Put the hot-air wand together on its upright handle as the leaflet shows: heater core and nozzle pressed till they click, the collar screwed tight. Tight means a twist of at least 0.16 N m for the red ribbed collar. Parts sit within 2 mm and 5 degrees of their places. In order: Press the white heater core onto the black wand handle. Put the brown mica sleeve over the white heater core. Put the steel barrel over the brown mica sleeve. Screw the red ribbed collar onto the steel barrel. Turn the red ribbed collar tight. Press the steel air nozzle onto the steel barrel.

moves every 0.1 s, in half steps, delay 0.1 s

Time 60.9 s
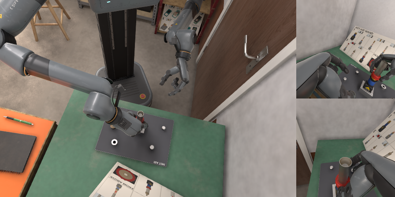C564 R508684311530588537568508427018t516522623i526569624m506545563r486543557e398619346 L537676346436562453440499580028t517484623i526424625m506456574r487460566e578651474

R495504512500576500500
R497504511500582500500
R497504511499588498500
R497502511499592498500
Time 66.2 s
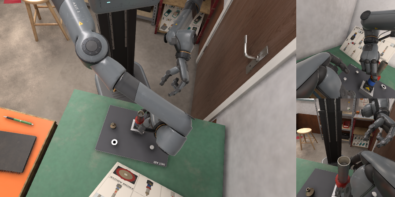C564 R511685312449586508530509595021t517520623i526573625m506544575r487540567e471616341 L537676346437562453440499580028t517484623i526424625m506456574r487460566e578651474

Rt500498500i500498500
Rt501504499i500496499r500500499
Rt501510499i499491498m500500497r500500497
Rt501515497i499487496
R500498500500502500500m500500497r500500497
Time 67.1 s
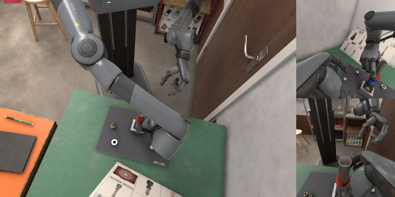C564 R511685312451585517546510588017t515523623i526569624m506544569r487540561e468617340 L538676346436561453440499580028t517484623i526424625m506456574r487460566e578651474

R491500491501582497500e385512473
R491500491500588500500m500500497r500501498
R490500494500592500500
R489500497501592497500
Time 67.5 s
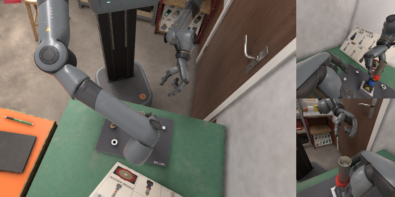C564 R510685311469586541589510545017t515523623i526569625m506544566r487541558e445619334 L537676346436562453440499580028t517484623i526424625m506456574r487460566e578651474

R487500497501592497500m500501498r500501499
R488500499499592498500e371494533
R487500502499592498500e383480535
R488502504499590498500t504514497r500501499e401472535
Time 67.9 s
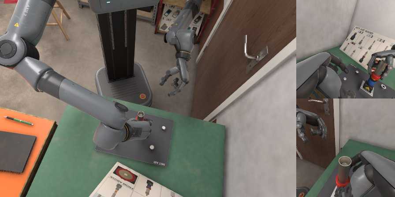C564 R509685310503587550597509479018t515523623i526569625m506545564r487542557e416621338 L537676346436562453440499580028t517484623i526424625m506456574r487460566e578651474

R491502505501580497500e423478535
R492500506501570497500
R493500508500564500500
R497500511499564498500e466562556
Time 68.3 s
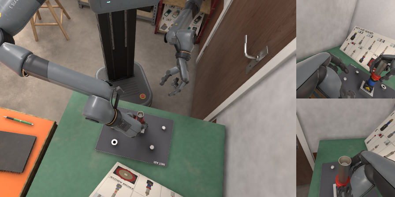C564 R508685310530586540570509429018t516523623i526569625m506545564r486543556e399616345 L537676346436562453440499580028t517484623i526424625m506456574r487460566e578651474

R498500510499566498500e479596569
R496500509499572498500e495600570
R497500508499582498500e516600566
R498500510497590499500
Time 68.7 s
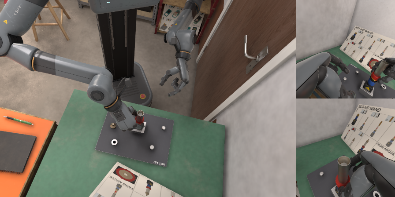C564 R507685312546586520526509404018t516523623i526569625m506545564r486543556e394632357 L537676346436562453440499580028t517484623i526424625m506456574r487460566e578651474

R499498512498592501500e563594549
R501498511500592500500e584582536
R505498509500592500500e603572526
R505500511498590501500e614558520
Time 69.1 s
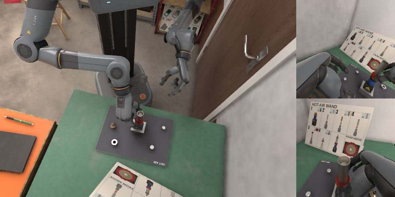C564 R507685313550586486460509409018t516523623i526569625m506545564r486543556e405652368 L537676346437562453440499580028t517484623i526424625m506456574r487460566e578651474

R507500510499584503500e616544515
R507500510501570502500
R506498508501554502500e589524524
R505498504501536502500e566518527
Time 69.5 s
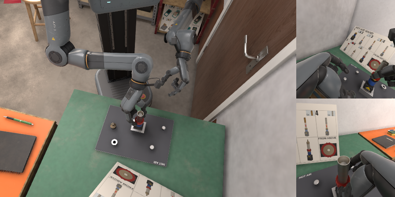C564 R508685314534586461417508445018t516523623i526569625m506545564r486543556e427662373 L538676346437562453440499580028t517484623i526424625m506456574r487460566e578651474

hold
hold
hold
Rt503510498i499489497
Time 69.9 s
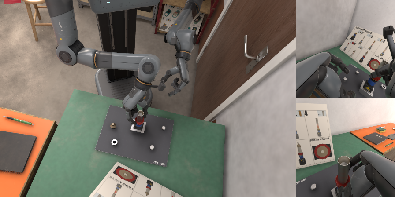C564 R508685314530586458412508454018t516523623i526569625m506545564r486543556e436664377 L537676346437562453440499580028t517484623i526424625m506456574r487460566e578651474

R500500500500496500500t501503499i500496499
R497500499500480500500t500499500i500501500
R495500498500462500500t500499500
R493498495500438500500t500499500i500502500
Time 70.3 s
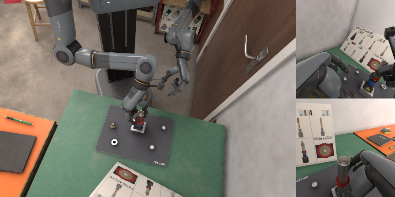C564 R508685314533586461417508445020t516521623i526571625m506545564r486543556e433664376 L538676346436561453440499580028t517484623i526424625m506456574r487460566e578651474

R494500492500416500500t500498500i500502500e384466483
R495500489500402500500t500495500i500506500m500500502r500499502e370446474
R496500488500394500500t501494500m500499505r500499505e375426467
R499500489500388500500t501497500m500498507r500498506e394408455
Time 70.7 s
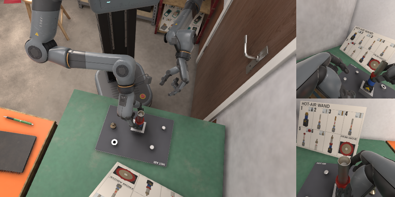C564 R507685313549587489466508406026t516517623i526575625m506545565r487542557e411657372 L537676346436562453440499580028t517484623i526424625m506456574r487460566e578651474

R502498490502390499500m500499507r500498506e420394440
R503496487501404497500m500500506r500499505e454396432
R503496487501416497500r500500504
R503498489502424499500
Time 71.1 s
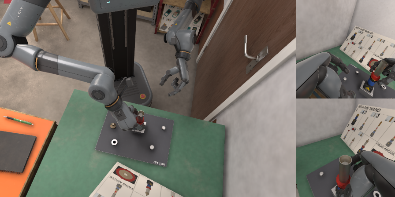C564 R508686312542587526539508408028t516515623i526577625m506543573r487540565e395636360 L537676346437562453440499580028t517484623i526424625m506456574r487460566e578651474

R503498489502428499500m500500501
R504498491500428500500
R507496492500426500500
R512496496503416501500
